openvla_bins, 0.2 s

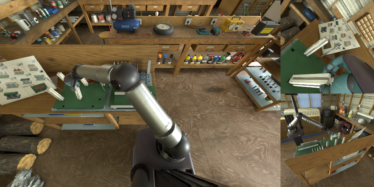R -481 -59 692, -19 35 92, -98 -16 -14, 20, tips 15 30 124, 24 64 125, 6 65 125, -10 43 56, -21 40 56. Base. Head 0 56. Camera 724, 0 -56 -83

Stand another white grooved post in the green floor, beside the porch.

128 129 130 128 129 129 13 128 128 128 128 128 128 128 128 128 128 128 128 128 128 128 128 128 128 128 128
